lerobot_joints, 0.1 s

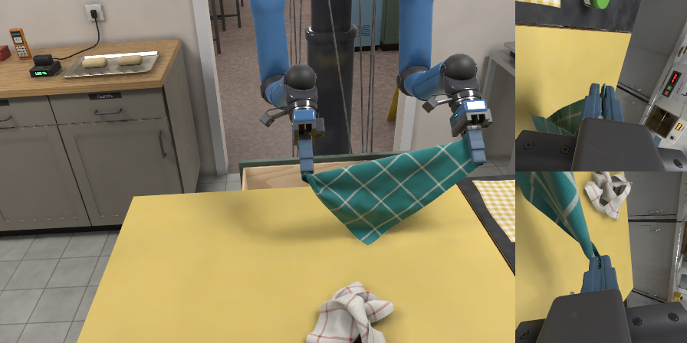R joints -11 7 115 -9 -72 -80, 619 -145 989, 78 0 -63, 63 0 78, 2. L joints 2 7 116 1 -72 89, 621 227 987, 77 0 -63, 63 0 77, 7. Torso joints 680. Base. Camera 1492 -210 1547, -84 -4 -54, -1 100 -7
{"right_j1.pos": -11.0, "right_j2.pos": 7.5, "right_j3.pos": 115.1, "right_j4.pos": -9.2, "right_j5.pos": -72.0, "right_j6.pos": -80.1, "right_grip.pos": 2, "left_j1.pos": 1.6, "left_j2.pos": 6.9, "left_j3.pos": 115.7, "left_j4.pos": 1.1, "left_j5.pos": -71.8, "left_j6.pos": 88.7, "left_grip.pos": 7, "t1.pos": 680.1, "forward.pos": 0.0, "left.pos": 0.0, "turn_left.pos": 0.0}

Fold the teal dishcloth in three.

{"right_j1.pos": -12.0, "right_j2.pos": 1.7, "right_j3.pos": 118.0, "right_j4.pos": -10.0, "right_j5.pos": -69.9, "right_j6.pos": -78.8, "right_grip.pos": 3, "left_j1.pos": 1.8, "left_j2.pos": 1.2, "left_j3.pos": 118.6, "left_j4.pos": 1.2, "left_j5.pos": -69.6, "left_j6.pos": 88.5, "left_grip.pos": 7, "t1.pos": 680.1, "forward.pos": 0.0, "left.pos": 0.0, "turn_left.pos": 0.0}
